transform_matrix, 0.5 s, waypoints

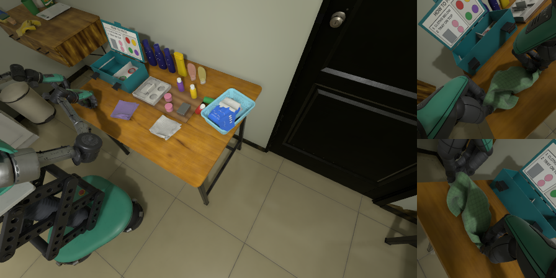R 510 112 729, -1 0 -100, 92 39 0, 0, tips 14 40 124, 21 52 126, 4 50 125, -12 47 122, -28 49 109. L 514 263 777, 0 2 -100, -97 26 0, 0, tips 16 -41 124, 22 -52 126, 3 -47 125, -12 -47 122, -27 -49 110. Base. Camera 230 -888 1528, 42 30 -86, 48 -87 -7
right matrix: -0.391 0.921 -0.006 0.510 0.921 0.391 0.005 0.112 0.007 -0.003 -1.000 0.729; gripper: 0.000; thumb: 0.014 0.040 0.124; index: 0.021 0.052 0.126; middle: 0.004 0.050 0.125; ring: -0.012 0.047 0.122; little: -0.028 0.049 0.109
left matrix: -0.262 -0.965 0.001 0.514 -0.965 0.262 0.017 0.263 -0.017 0.004 -1.000 0.777; gripper: 0.000; thumb: 0.016 -0.041 0.124; index: 0.022 -0.052 0.126; middle: 0.003 -0.047 0.125; ring: -0.012 -0.047 0.122; little: -0.027 -0.049 0.110
base: 0.000 0.000 0.000

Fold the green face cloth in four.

right matrix: -0.358 0.934 0.001 0.513 0.934 0.358 0.000 0.089 0.000 0.001 -1.000 0.766; thumb: 0.020 0.074 0.106; index: 0.019 0.031 0.116; middle: 0.005 0.041 0.120
left matrix: -0.262 -0.965 -0.005 0.519 -0.965 0.262 0.010 0.254 -0.009 0.007 -1.000 0.804; thumb: 0.020 -0.074 0.106; index: 0.018 -0.030 0.116; middle: 0.005 -0.038 0.120; ring: -0.012 -0.047 0.121
